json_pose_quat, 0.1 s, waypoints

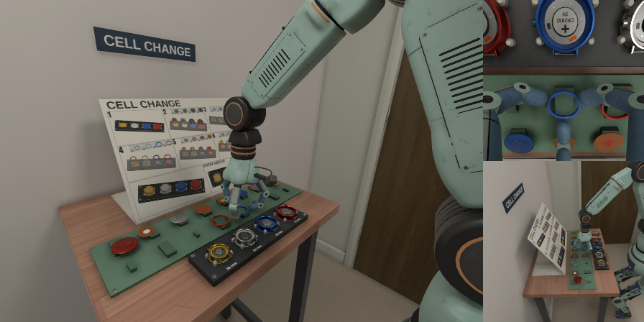R 384 35 874, 1 0 -100, 51 86 1, 44, tips 0 -30 132, 26 15 132, -26 15 132. Base. Camera 27 396 1179, 67 -67 -31, -70 -71 3
{"arm": {"position": [0.384, 0.035, 0.874], "rotation": [0.003, 0.262, 0.965, 0.002], "gripper": 0.044, "thumb": [0.000, -0.030, 0.132], "index": [0.026, 0.015, 0.132], "middle": [-0.026, 0.015, 0.132]}, "base": [0.000, 0.000, 0.000]}

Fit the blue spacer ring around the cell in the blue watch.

{"arm": {"position": [0.383, 0.035, 0.875], "rotation": [0.005, 0.257, 0.966, 0.001], "gripper": 0.033, "thumb": [0.000, -0.024, 0.132], "index": [0.022, 0.013, 0.132], "middle": [-0.022, 0.013, 0.132]}, "base": [0.001, 0.000, 0.000]}
